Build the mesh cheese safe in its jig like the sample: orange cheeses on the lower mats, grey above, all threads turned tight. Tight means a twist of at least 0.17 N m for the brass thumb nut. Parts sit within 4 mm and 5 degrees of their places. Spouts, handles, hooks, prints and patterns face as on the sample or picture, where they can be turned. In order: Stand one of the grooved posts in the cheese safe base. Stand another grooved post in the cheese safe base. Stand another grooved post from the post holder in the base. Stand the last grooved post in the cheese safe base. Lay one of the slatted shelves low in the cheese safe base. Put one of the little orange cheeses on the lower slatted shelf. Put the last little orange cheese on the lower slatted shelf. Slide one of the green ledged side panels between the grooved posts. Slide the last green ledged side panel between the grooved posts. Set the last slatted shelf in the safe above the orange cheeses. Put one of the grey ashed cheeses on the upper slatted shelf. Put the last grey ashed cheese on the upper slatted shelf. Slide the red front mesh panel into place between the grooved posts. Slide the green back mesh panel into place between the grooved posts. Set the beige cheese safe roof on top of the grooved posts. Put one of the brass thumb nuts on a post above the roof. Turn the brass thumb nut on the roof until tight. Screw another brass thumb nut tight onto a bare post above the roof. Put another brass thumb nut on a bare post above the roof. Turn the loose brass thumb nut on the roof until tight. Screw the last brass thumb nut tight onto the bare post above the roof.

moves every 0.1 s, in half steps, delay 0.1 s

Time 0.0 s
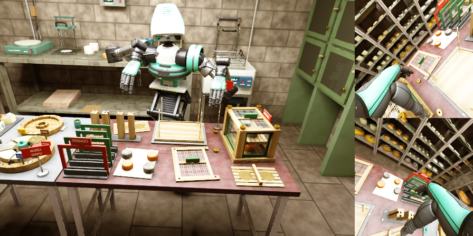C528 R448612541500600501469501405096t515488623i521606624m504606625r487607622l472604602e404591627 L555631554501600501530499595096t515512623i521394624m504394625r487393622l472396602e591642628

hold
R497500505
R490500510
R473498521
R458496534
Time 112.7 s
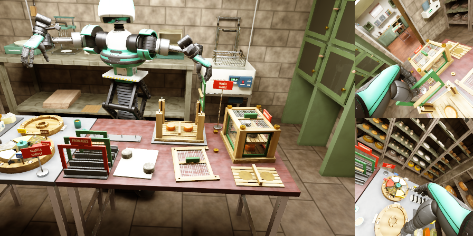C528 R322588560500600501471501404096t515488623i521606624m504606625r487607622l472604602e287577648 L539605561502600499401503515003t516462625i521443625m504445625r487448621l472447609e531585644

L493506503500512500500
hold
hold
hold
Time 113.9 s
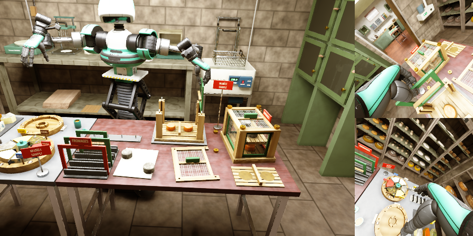C528 R322588560500600501471501404096t515488623i521606624m504606625r487607622l472604602e287578647 L538609562502600499402503519003t515461625i521442626m504445625r487448621l472447609e531586647

hold
L500510500
L504530499500500498500
L506548497501500496500
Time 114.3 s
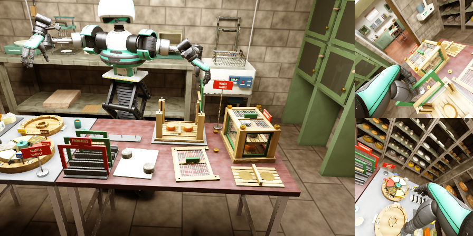C528 R322588560500600501471501404096t515488623i521606624m504606625r487607622l472604602e287577647 L538612561503600498402503519003t515461625i521442626m504445625r487448621l472447609e531586647

L506560497501500494500
L502568498e500506512
Re498494502 L500576498e498510511
L500580500500502500500
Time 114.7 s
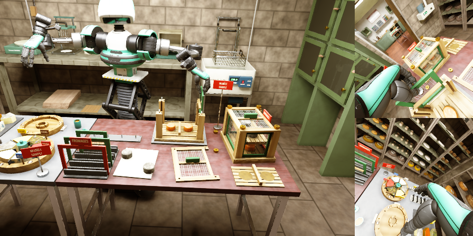C528 R322588560500600501471501404096t515488623i521606624m504606625r487607622l472604602e287578647 L539625561506600499402506519003t515461625i521442626m504445625r487448621l472447609e531587649

L500578500
L500582502
L500576500
L498562500
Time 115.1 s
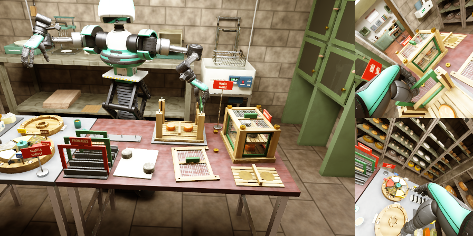C528 R322588560500600501471501404096t515488623i521606624m504606625r487607622l472604602e287577648 L539643561506600499402506520003t515461625i521442626m504445625r487448621l472447609e531587649

L498542500e499504496
L500520500
L500506500
hold
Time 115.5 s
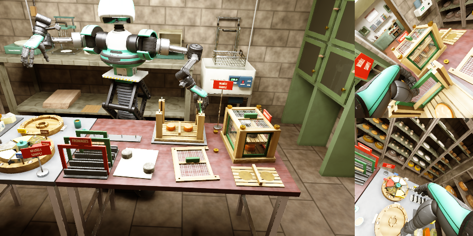C528 R322588560500600501471501404096t515488623i521606624m504606625r487607622l472604602e287577648 L539647561506600499402506520003t515461625i521442626m504445625r487448621l472447609e531587649

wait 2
Lt499493498i500505498m500502499r500501500
Lt501500500i500501500m500501500r500500501
Lt500501500i500499500m500499500r500499500l500499500
Lt500501500i500498500m500498500r500498499l500498500
Lt499502500i500498500m500497500r500497499l500497500
Lt500502500i500497500m500497500r500497500l500496500
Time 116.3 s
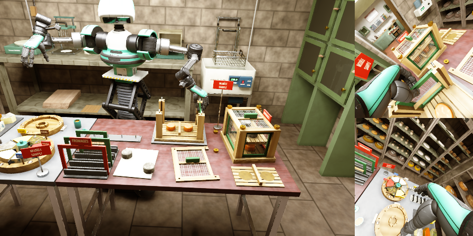C528 R322588560500600501471501404096t515488623i521606624m504606625r487607622l472604602e287577648 L539647561506600499402506520007t516464625i521440626m503443625r487446621l472446609e531587649

Lt500508500i500493500m500492500r500490500l500492500
Lt500510500i500491500m500490500r500487500l500487500
Lt500509499i500495499l501491500
Ll500492500
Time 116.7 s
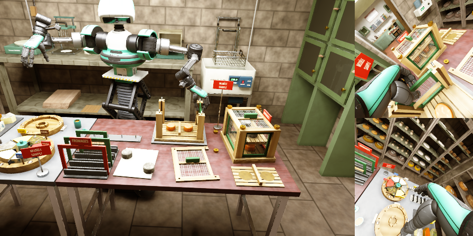C528 R322588560500600501471501404096t515488623i521606624m504606625r487607622l472604602e287577648 L539647561506600499402506520026t515473625i521432626m503433625r487433621l473433610e531587649

Lr500498501
hold
hold
L500498500
L500494500
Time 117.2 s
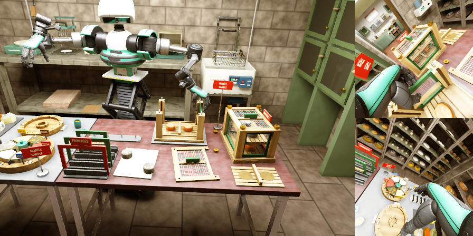C528 R322588560500600501471501404096t515488623i521606624m504606625r487607622l472604602e287577648 L539647561506600499402506520028t515475624i521432625m503432625r487431622l472429610e531587649

L500486500
L498468500
L493448497500502500500
L482430491500506500500
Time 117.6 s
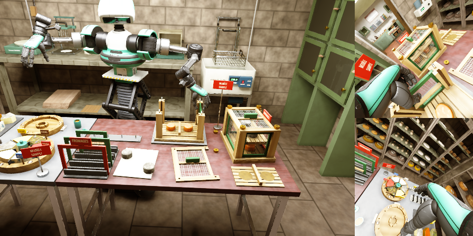C528 R322588560500600501471501404096t515488623i521606624m504606625r487607622l472604602e287577648 L539642561506600499402506520028t515475624i521432625m503432625r487431622l472429610e531587649

L469422486500510502500
L451428477500514502500
L435442468500520500500
L419462458502526500500
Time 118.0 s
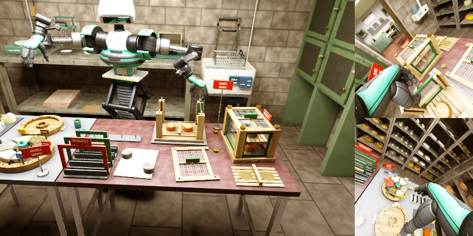C528 R322588560500600501471501404096t515488623i521606624m504606625r487607622l472604602e287577648 L531628557505600498404505528028t515475624i521432625m503432625r487431622l472429610e531585645

L406476455502530502500
L399488452500532502500
L397494450500532502500
L399496450500532502500
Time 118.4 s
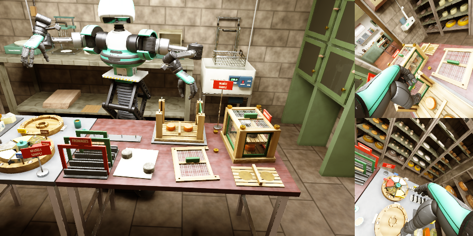C528 R322588560500600501471501404096t515488623i521606624m504606625r487607622l472604602e287577648 L510623546504600498413504550028t515475624i521432625m503432625r487431622l472429610e530581633

L399496450500534502500
L399498450500534502500
L397504450500532502500
L397508450500532500500e469476431
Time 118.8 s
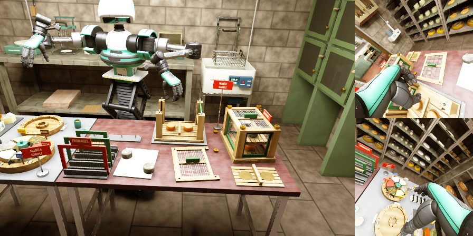C528 R322588560500600501471501404096t515488623i521606624m504606625r487607622l472604602e287577648 L492623537503600498425503566028t515475624i521432625m503432625r487431622l472429610e525577619

L399510450500532500500e463474432
Re500496500 L399512450500532502500e457474435
L399518452500532502500e454480438
L399518452500532502500e452486440
